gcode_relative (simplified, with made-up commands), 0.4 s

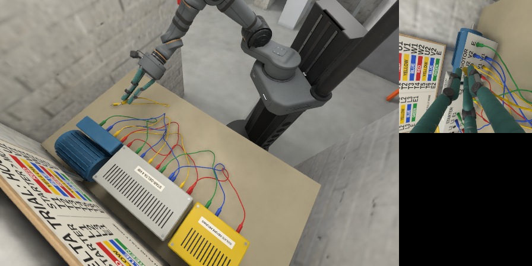R 747 6 224, 77 48 -42, 28 -85 -45, 16. Base. Camera 586 518 831, -13 -43 -90, -97 25 3

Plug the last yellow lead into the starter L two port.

G91 G1 X-48.4 Y82.3 Z0.8 A-1.1 B1.4 C2.0 S0.3
